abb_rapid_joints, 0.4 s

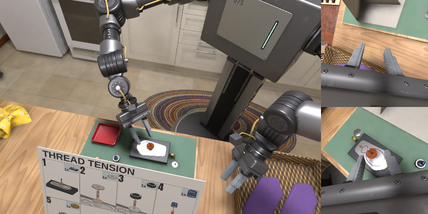R joints 78 30 -98 90 -35 9 -115, 579 -41 891, 7 70 -71, 99 -10 0, 44. L joints 102 38 -121 137 -72 -50 131, 515 264 957, 65 0 -76, -63 -56 -54, 44. Torso joints 750. Base. Camera 805 229 1540, -45 -41 -79, -72 69 6
T_ROB_R: MoveAbsJ [78.1,29.6,-98.2,90.1,-35.0,8.6,-115.0], vmax, fine, tool0;
T_ROB_R: g_MoveTo 44.1;
T_ROB_L: MoveAbsJ [102.4,37.7,-120.7,136.6,-71.6,-50.0,130.9], vmax, fine, tool0;
T_ROB_L: g_MoveTo 43.6;
Set_torso [749.9];
Set_base [0.0,0.0,0.0];

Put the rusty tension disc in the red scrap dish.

T_ROB_R: MoveAbsJ [75.2,26.1,-98.7,88.4,-33.1,5.7,-115.4], vmax, fine, tool0;
T_ROB_L: MoveAbsJ [102.6,37.4,-120.8,136.8,-71.9,-50.0,131.5], vmax, fine, tool0;
Set_base [-0.1,0.0,0.0];
